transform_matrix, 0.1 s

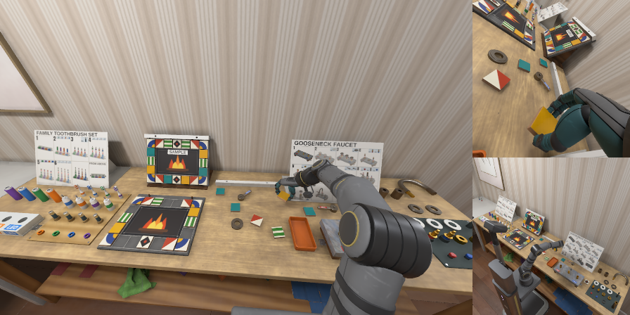R 528 -13 91, 1 1 -100, 60 80 2, 39, tips 13 13 105, 17 64 105, 4 65 105. Base. Camera 28 164 615, 83 6 -55, 7 -100 0
matrix: -0.801 0.599 0.013 0.528 0.599 0.800 0.012 -0.013 -0.003 0.017 -1.000 0.091; gripper: 0.039; thumb: 0.013 0.013 0.105; index: 0.017 0.064 0.105; middle: 0.004 0.065 0.105
base: 0.000 0.000 0.000

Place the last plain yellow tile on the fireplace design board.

matrix: -0.728 0.686 0.014 0.536 0.686 0.728 0.010 0.053 -0.004 0.017 -1.000 0.102; gripper: 0.024; thumb: 0.014 0.031 0.101; index: 0.017 0.052 0.103; middle: 0.004 0.058 0.104
